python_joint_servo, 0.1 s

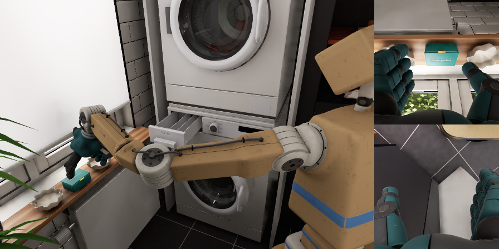R joints 2 5 115 5 -110 -87, 372 -258 494, 0 0 -100, 0 100 0, 156, tips 0 -96 181, 43 93 184, 14 93 184, -14 93 184, -43 93 184. L joints 29 81 58 63 -78 -69, 532 826 825, 32 32 -89, -71 70 0, 106, tips 0 68 181, 43 -64 184, 14 -64 184, -14 -64 184, -43 -64 184. Torso joints 293. Camera -418 663 1424, 85 -25 -46, -31 -95 -5
right.servo_j([0.034, 0.086, 2.014, 0.091, -1.913, -1.522])
right.gripper.move(0.156)
right.move_thumb(0.000, -0.096, 0.181)
right.move_index(0.043, 0.093, 0.184)
right.move_middle(0.014, 0.093, 0.184)
right.move_ring(-0.014, 0.093, 0.184)
right.move_little(-0.043, 0.093, 0.184)
left.servo_j([0.514, 1.418, 1.004, 1.096, -1.364, -1.207])
left.gripper.move(0.106)
left.move_thumb(0.000, 0.068, 0.181)
left.move_index(0.043, -0.064, 0.184)
left.move_middle(0.014, -0.064, 0.184)
left.move_ring(-0.014, -0.064, 0.184)
left.move_little(-0.043, -0.064, 0.184)
torso.move(0.293)

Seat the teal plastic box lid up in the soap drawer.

right.servo_j([0.033, 0.085, 2.013, 0.090, -1.912, -1.522])
left.servo_j([0.519, 1.414, 0.998, 1.091, -1.364, -1.212])
left.gripper.move(0.107)
left.move_index(0.043, -0.065, 0.184)
left.move_middle(0.014, -0.065, 0.184)
left.move_ring(-0.014, -0.065, 0.184)
left.move_little(-0.043, -0.065, 0.184)
